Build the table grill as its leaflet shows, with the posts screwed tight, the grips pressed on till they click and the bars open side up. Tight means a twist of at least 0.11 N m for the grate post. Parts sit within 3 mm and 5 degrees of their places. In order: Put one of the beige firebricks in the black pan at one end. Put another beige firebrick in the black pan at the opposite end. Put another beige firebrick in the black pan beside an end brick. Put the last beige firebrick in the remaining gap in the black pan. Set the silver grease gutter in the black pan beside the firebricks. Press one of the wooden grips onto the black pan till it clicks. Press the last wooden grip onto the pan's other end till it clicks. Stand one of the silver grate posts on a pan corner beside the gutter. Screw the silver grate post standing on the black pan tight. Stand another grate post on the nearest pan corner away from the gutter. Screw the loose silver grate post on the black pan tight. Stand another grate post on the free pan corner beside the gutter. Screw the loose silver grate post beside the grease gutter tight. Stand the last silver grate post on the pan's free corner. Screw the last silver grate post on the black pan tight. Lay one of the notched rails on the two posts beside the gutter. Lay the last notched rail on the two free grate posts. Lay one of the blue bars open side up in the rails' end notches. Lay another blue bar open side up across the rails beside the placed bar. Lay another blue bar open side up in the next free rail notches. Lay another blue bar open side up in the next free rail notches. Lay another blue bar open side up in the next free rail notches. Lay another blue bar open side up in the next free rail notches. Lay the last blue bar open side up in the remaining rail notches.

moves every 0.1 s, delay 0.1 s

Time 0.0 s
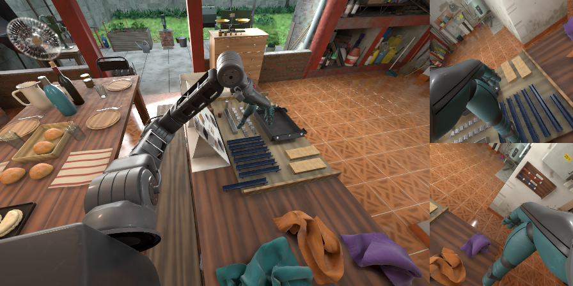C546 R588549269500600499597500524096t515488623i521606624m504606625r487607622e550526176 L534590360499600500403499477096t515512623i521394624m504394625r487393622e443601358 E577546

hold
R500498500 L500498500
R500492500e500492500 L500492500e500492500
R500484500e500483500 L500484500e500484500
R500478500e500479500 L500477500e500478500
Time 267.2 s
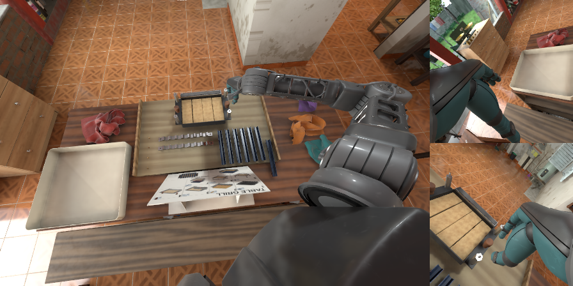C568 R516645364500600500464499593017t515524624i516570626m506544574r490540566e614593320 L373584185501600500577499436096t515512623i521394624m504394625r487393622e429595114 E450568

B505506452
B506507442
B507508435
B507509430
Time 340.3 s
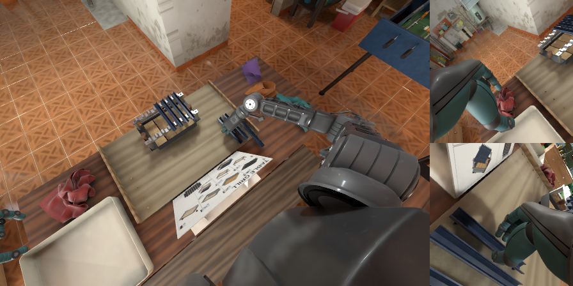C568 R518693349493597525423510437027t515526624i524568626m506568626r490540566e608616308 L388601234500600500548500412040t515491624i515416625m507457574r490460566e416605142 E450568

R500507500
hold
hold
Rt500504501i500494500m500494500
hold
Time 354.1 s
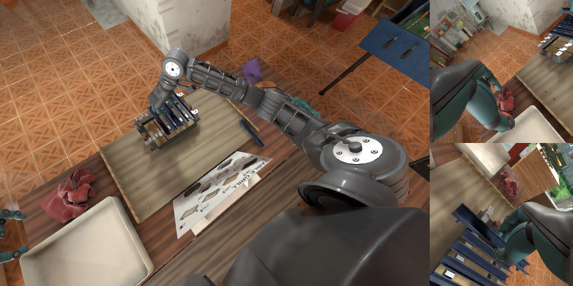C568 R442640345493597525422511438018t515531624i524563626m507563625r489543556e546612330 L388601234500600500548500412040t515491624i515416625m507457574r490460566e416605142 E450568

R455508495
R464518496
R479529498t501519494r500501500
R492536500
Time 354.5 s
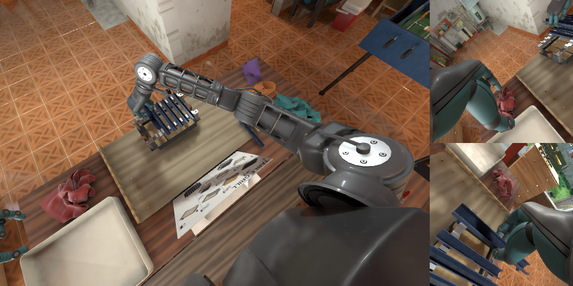C568 R422644343493597525422511438018t515531624i524563626m507563625r489543556e527609325 L388601234500600500548500412040t515491624i515416625m507457574r490460566e416605142 E450568

R500537501500500500500
R501530500
R501517501
hold
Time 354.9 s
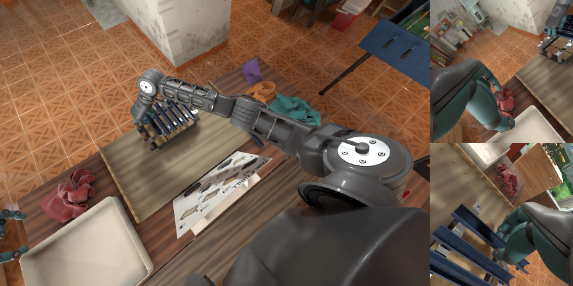C568 R420658342493597525422511438018t514530624i524563625m507563625r489543556e525612321 L388601234500600500548500412040t515491624i515416625m507457574r490460566e416605142 E450568

hold
R500499500
hold
R499501499500500502500
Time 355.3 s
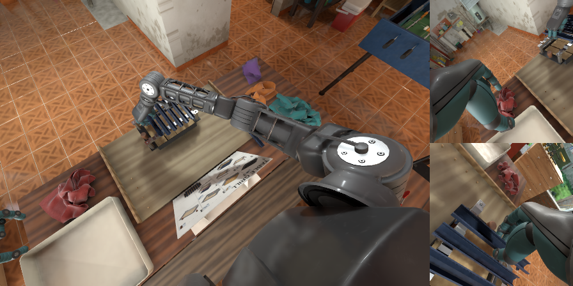C568 R420660343493597525422511438018t514530624i524563625m507563625r489543556e525612321 L388601234500600500548500412040t515491624i515416625m507457574r490460566e416605142 E450568

R498503499499501504500
R499507499499501503500
R500509500
R499510500
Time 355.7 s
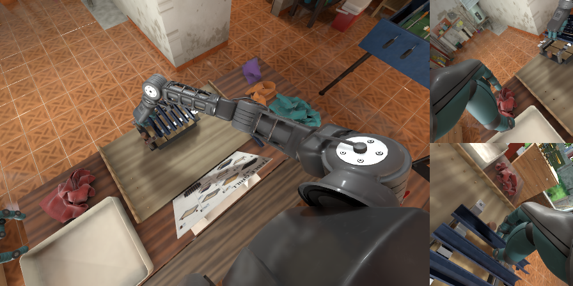C568 R420662342490596524421507439018t514530624i524563625m507563625r489543556e526614320 L388601234500600500548500412040t515491624i515416625m507457574r490460566e416605142 E450568

R499511500t501516495i499491497m499492497
R499507499t501506499i499497499m500497499
R499502499t500499500i500501500m500501500
Rt500497500i500503500m500503500
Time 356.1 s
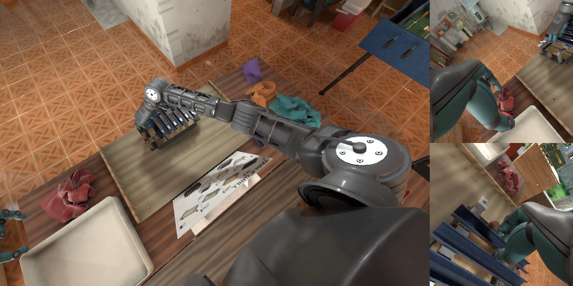C568 R419665342490596524421507439019t514530624i524564626m506564625r489543556e526615319 L388601234500600500548500412040t515491624i515416625m507457574r490460566e416605142 E450568

Rt500497500i500503500m500503500
R500500500
R500500500t500498500
R500498500t500498500
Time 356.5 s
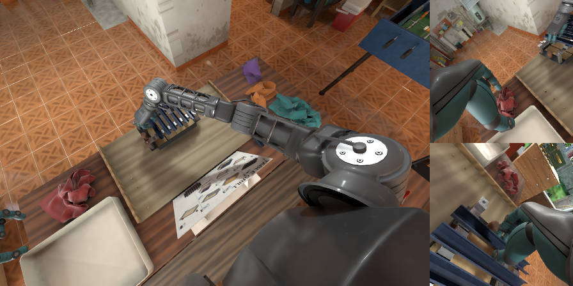C568 R419665342490596524421507439024t514528624i524567626m506567626r489543556e525615319 L388601234500600500548500412040t515491624i515416625m507457574r490460566e416605141 E450568

R500486500t500498500
R502472500t500496500i500502500m500502500
R507463500t500497500r500499502
R515462500t501499500r500499505
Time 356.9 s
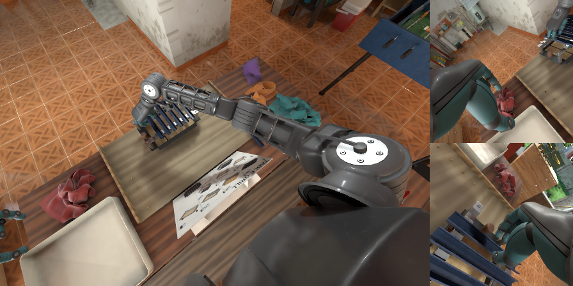C568 R421655342489596525421507439029t514524624i524569626m507569626r489543556e528613322 L388601234500600500548500412040t515491624i515416625m507457574r490460566e416605141 E450568

R530470500r500499505
R543480499r500499505
R551491498500500499500r501499505
R553498498r501499504
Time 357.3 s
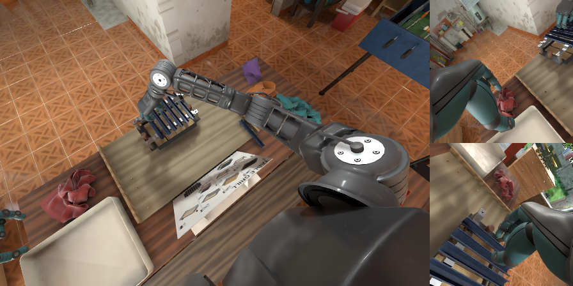C568 R434645341489596525421507439029t515525624i524569626m506569626r489542562e538614326 L388601234500600500548500412040t515491624i515416625m507457574r490460566e416605141 E450568

R554501499r500499503
R554502499
R554501498
R554501498
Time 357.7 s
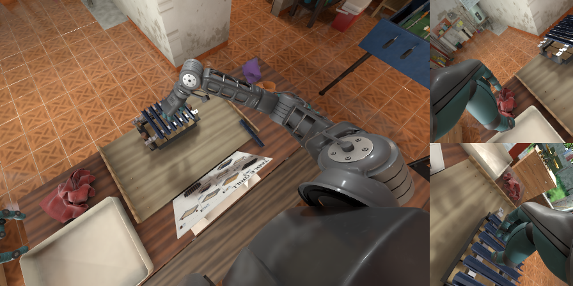C568 R458645341490596525421508439029t515525624i524569626m506569626r490541566e562616329 L388601234500600500548500412040t515491624i515416625m507457574r490460566e416605141 E450568

R554501499500500499500
R554501500
R554501499500501499500
R552501499
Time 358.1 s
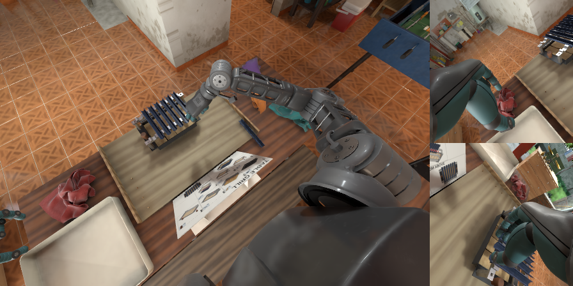C568 R482646341490596525421508439029t515525624i524569626m506569626r490540566e587610328 L388601234500600500548500412040t515491624i515416625m507457574r490460566e416605141 E450568

R543500499e545454498
R533500499e533456499
R527500499499499499500e524476493
R528501497e521503481
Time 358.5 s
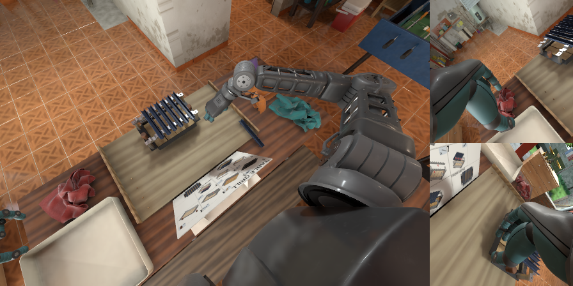C568 R501646340491596525421509439029t515525624i524569626m506569626r490540566e609590326 L388601234500600500548500412040t515491624i515416625m507457574r490460566e416605141 E450568

R537501498e526523465
R547501498e529528454
R552501499500501499500
R554501499
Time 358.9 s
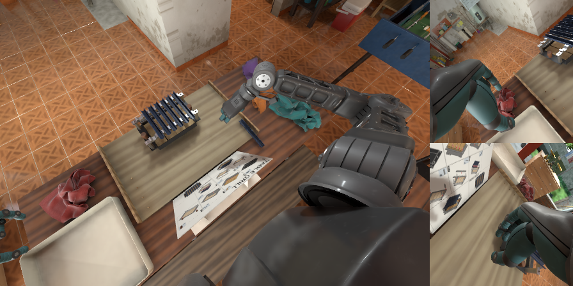C568 R517646340491596525421508439029t515525624i524569626m506569626r490540566e618598313 L388601234500600500548500412040t515491624i515416625m507457574r490460566e416605141 E450568

R554501499500500498500
R554502498500500498500
R551508499e509515452
R546517498e503516457
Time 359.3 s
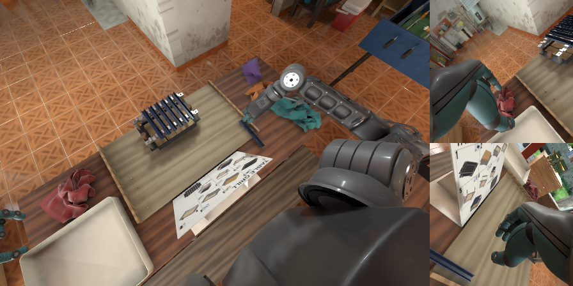C568 R540646340492596526421510439029t515525624i524569626m506569626r490540566e628604291 L388601234500600500548500412040t515491624i515416625m507457574r490460566e416605141 E450568

R533527498e499513468
R520534499e493518477
R509539500e490518485
R502540500e492513492
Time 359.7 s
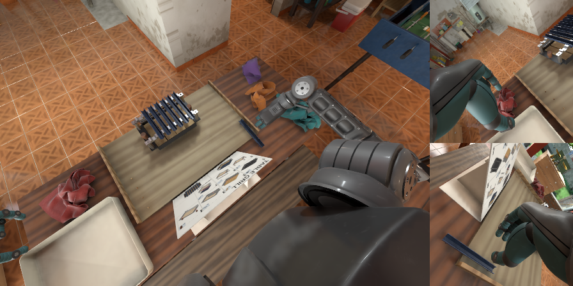C568 R553661339492596525421510439029t515525624i524569626m506569626r490540566e626613274 L388601234500600500548500412040t515491624i515416625m507457574r490460566e416605142 E450568

R500540500
R500540500
R500540500
R500539500
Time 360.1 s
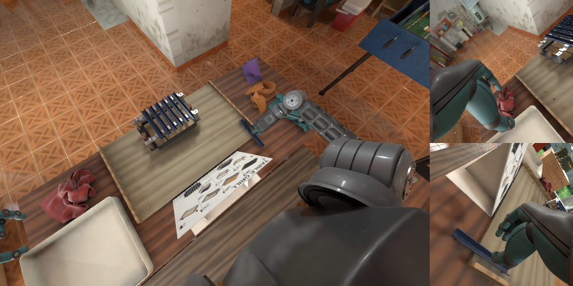C568 R553676339493597525421510439029t515525624i524569626m506569626r490540566e624616273 L388601234500600500548500412040t515491624i515416625m507457574r490460566e416605141 E450568

R500535500
R500529499
R500517500
R500506500
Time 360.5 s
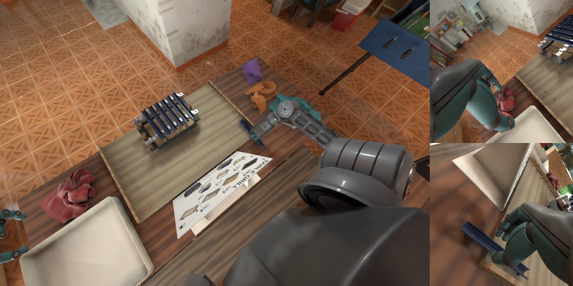C568 R553691339493597525421510439029t515525624i524569626m506569626r490540566e621620273 L388601234500600500548500412040t515491624i515416625m507457574r490460566e416605142 E450568

hold
hold
hold
Re494507495
Re488514489
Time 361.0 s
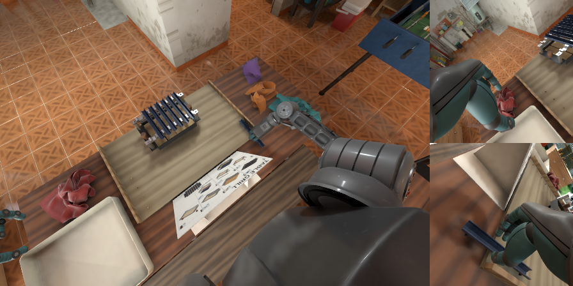C568 R553691339493596525421510439029t515525624i524569626m506569626r490540566e621620273 L388601234500600500548500412040t515491624i515416625m507457574r490460566e416605141 E450568

Re485516488
hold
hold
hold
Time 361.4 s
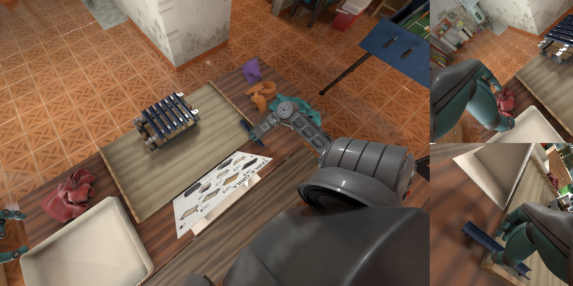C568 R553691339493596525421510440029t515525624i524569626m506569626r490540566e616626269 L388601234500600500548500412040t515491624i515416625m507457574r490460566e416605142 E450568

R500507499
R500513499
R500515500
R500513500500501499500
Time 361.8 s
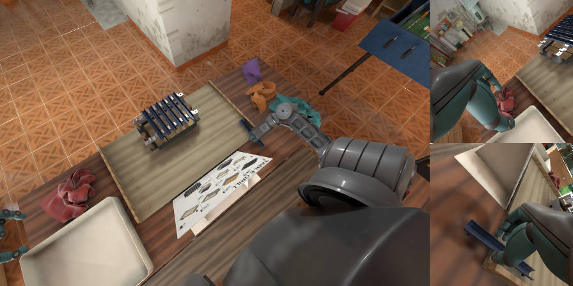C568 R553695339493596525421510439029t515525624i524569626m506569626r490540566e615626270 L388601234500600500548500412040t515491624i515416625m507457574r490460566e416605141 E450568

R500507500
R500502499500500500500
hold
R500500500t500510500i500494500m500494500
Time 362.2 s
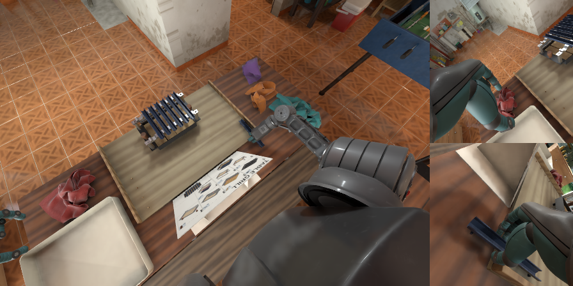C568 R553697339494596525421510440029t515525624i524569626m506569626r490540566e615627269 L388601234500600500548500412040t515491624i515416625m507457574r490460566e416605141 E450568

hold
Rt500504500i500494500m500494500
Rt500504499i499496499m500496499
Rt502518493i498490496m499490495r500500498
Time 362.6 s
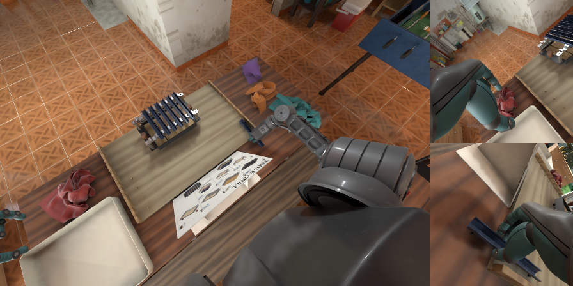C568 R553697339493597525421510440020t515529625i524564626m507564626r490540566e615627270 L388601234500600500548500412040t515491624i515416625m507457574r490460566e416605141 E450568

Rt504532486i497485494m499485492r500500497
R500492500t504535484i498483494m499484492
R500477500i498483494r500500497
R500464501m499483493r500500497e507494498
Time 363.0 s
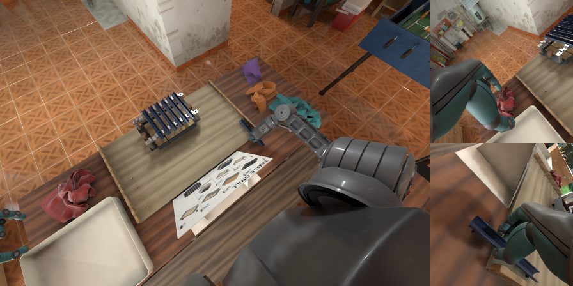C568 R553695339493596525421510440016t515532624i524563625m506564625r490541563e615627269 L388601234500600500548500412040t515491624i515416625m507457574r490460566e416605142 E450568

R500457501m499483492e507493499
R500455500r500501497
R500455500
R499455500
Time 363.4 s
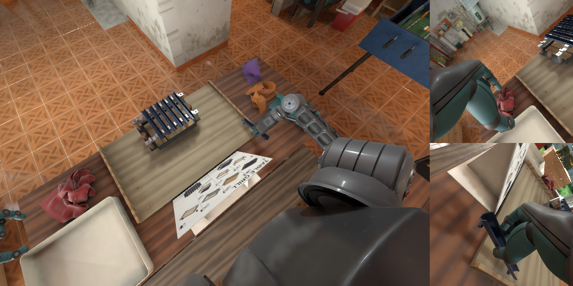C568 R553676339494596526421511440015t515533623i524562625m507564625r490541559e618623269 L388601234500600500548500412040t515491624i515416625m507457574r490460566e416605141 E450568

R499455500m499482491r500501497
R500455501
R500455501
R499455500
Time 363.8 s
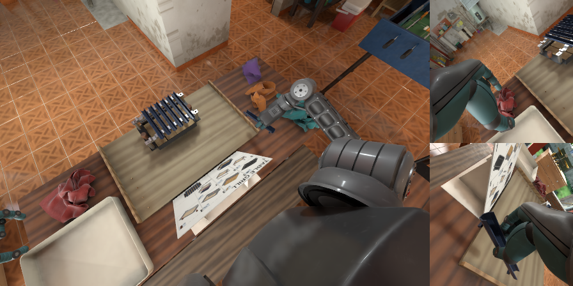C568 R553654339494596526421511440015t515533623i524562625m507564625r490542556e622619273 L388601234500600500548500412040t515491624i515416625m507457574r490460566e416605141 E450568

R498455500
R493457500
R483460500
R470468499
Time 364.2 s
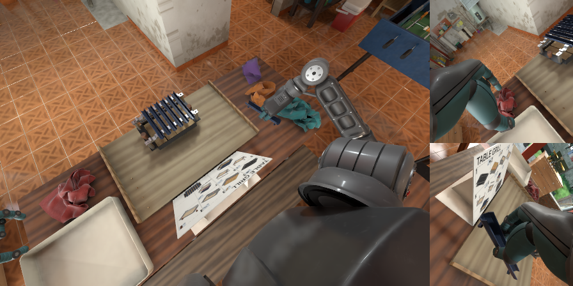C568 R551637339494597525421511440015t515533623i524562625m507564625r490542556e622617278 L388601234500600500548500412040t515491624i515416625m507457574r490460566e416605141 E450568

R457480499499500500500
R449490499
R447496499
R446499498500499500500
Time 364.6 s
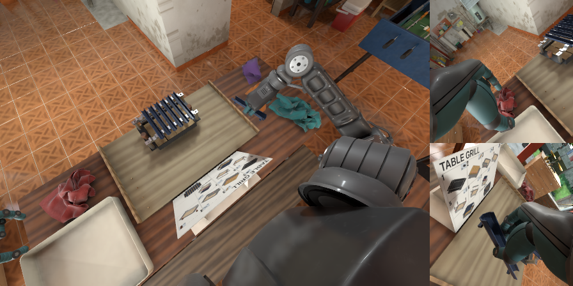C568 R532630338494597524421511440015t515533623i524562625m507564625r490542556e619614295 L388601234500600500548500412040t515491624i515416625m507457574r490460566e416605141 E450568

R445500498499499500500
R446500498t503531486i497485495r500501500
R450500498
R453500499500500500500e471483537
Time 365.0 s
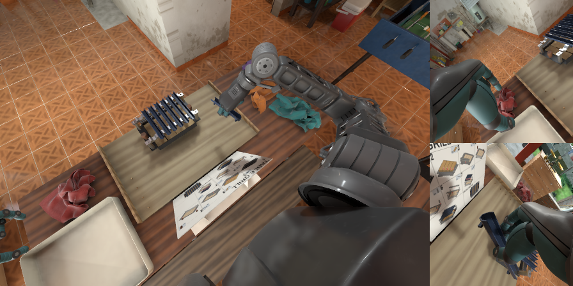C568 R509630336495597523422511439015t515533623i523562625m507564625r490543556e610606315 L388601234500600500548500412040t515491624i515416625m507457574r490460566e416605141 E450568

R455500500e462502527
R455499499499500501500e455522515
R452500497e448526511
R448500498e444520510
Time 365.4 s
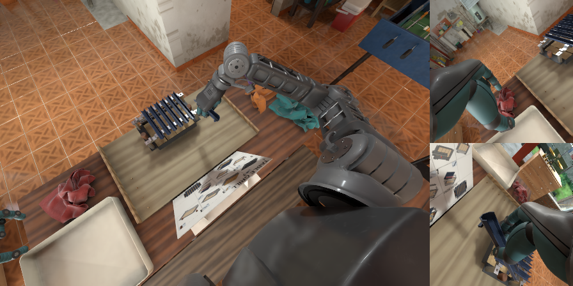C568 R489630336496598522422510439015t515533623i523562625m507564625r490543556e594606327 L388601234500600499548499412040t515491624i515416625m507457574r490460566e416605142 E450568

R446499498500499500500t503530487i498486495e441515508
R445499497
R446499497499500500500
R446499497
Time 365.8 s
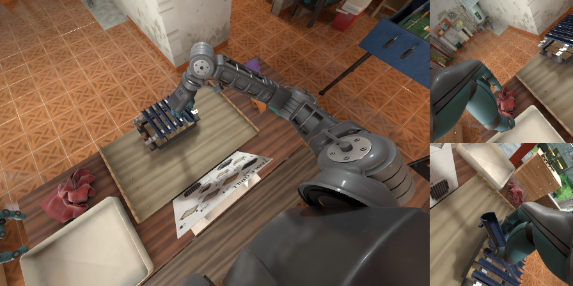C568 R466630334497598521422511438015t515533623i523562625m507564625r490543556e568613331 L388601234500600500548500412040t515491624i515416625m507457574r490460566e416605142 E450568

R446499497
R446499497500499500500
R446500498
R446501499
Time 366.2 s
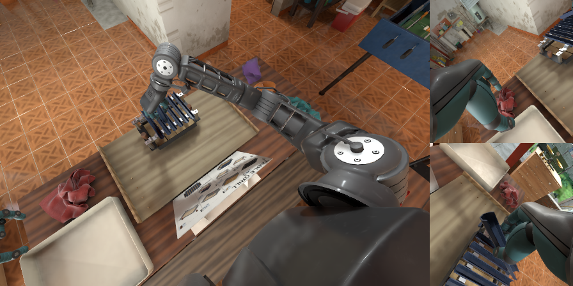C568 R442629333498598520423511437015t515533623i523562625m507564625r490543556e544612330 L388601234500600500548500412040t515491624i515416625m507457574r490460566e416605142 E450568

R451508498499500501500
R456517498
R468527499500500500500
R482534500
